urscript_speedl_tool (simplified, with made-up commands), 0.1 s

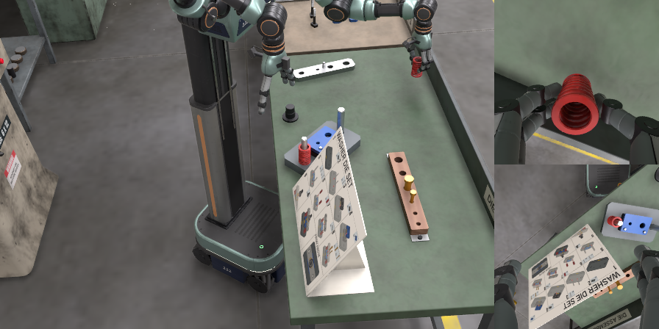R 8 998 1295, 0 100 0, 54 0 84, 126, tips 0 -75 146, 12 74 147, -12 74 147. L 557 1311 1830, 1 100 -2, -42 2 91, 33, tips 0 26 145, 12 -24 146, -12 -24 146. Base. Camera 2358, -5 70 71, 100 7 0

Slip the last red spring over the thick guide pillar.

right: speedl(in_tool([-0.002, -0.004, 0.002, 0.00, 0.00, 0.00]), a=5)
right: rq_move(0)
right: set_thumb([0.000, 0.000, 0.000])
right: set_index([0.000, 0.000, 0.000])
right: set_middle([0.000, 0.000, 0.000])
left: speedl(in_tool([0.129, -0.176, -0.140, 0.00, -0.01, -0.24]), a=5)
left: rq_move(219)
left: set_thumb([0.000, 0.000, 0.000])
left: set_index([0.000, 0.000, 0.000])
left: set_middle([0.000, 0.000, 0.000])
set_base([0.000, 0.000, 0.00])
